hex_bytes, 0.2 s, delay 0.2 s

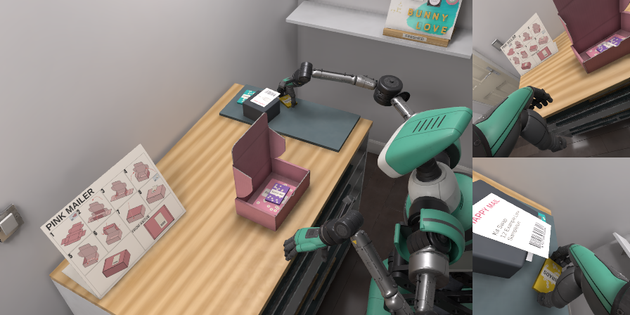R 117 1284 1702, -1 100 0, -53 0 85, 70, tips 15 5 124, 21 90 126, 4 90 125, -13 89 121, -27 84 111. L 108 1156 802, 0 100 0, 93 0 -37, 77, tips 15 -1 125, 21 -93 126, 4 -93 125, -12 -93 121, -28 -95 107. Base. Camera 2173, -6 69 72, 100 8 0

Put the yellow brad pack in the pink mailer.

7A771D69E8008008006EB800800800800800800800800800800800800800800800800800800800800800320800800800800800800800800800800800800800800800800800800
